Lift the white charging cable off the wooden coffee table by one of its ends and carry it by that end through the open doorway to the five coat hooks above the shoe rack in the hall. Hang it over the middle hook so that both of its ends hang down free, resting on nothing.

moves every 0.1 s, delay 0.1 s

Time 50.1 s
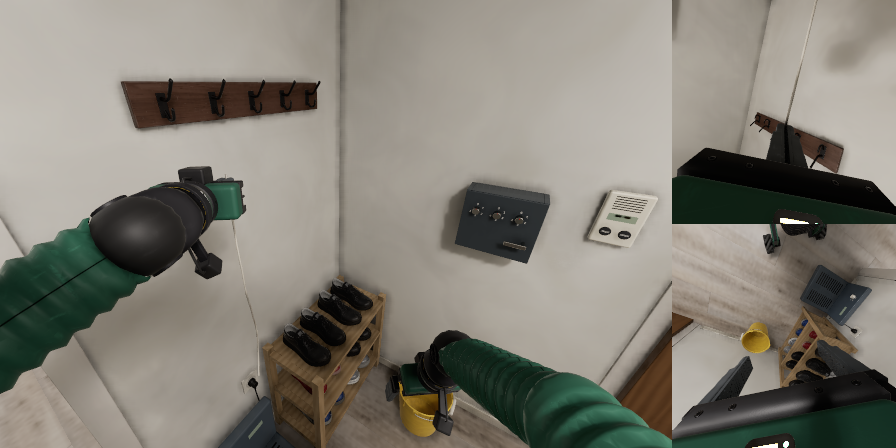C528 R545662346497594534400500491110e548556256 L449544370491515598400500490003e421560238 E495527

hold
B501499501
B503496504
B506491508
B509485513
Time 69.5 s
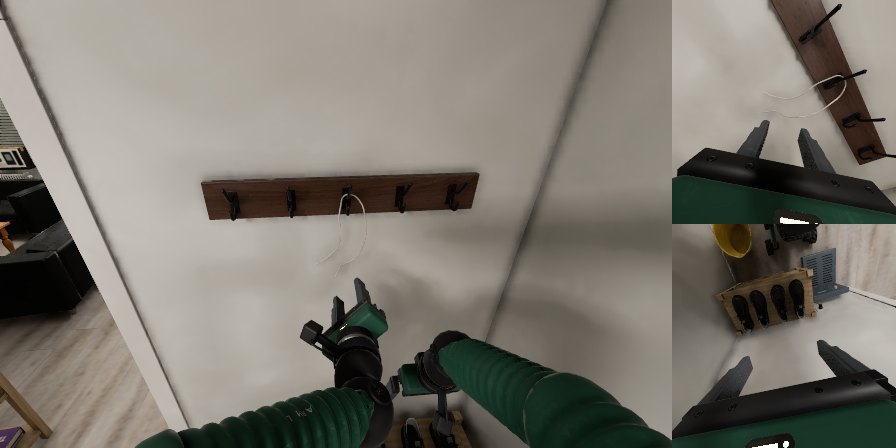C528 R544662346497594534400500491110e548556256 L506602364497518598571431515050e454557250 E495527

done
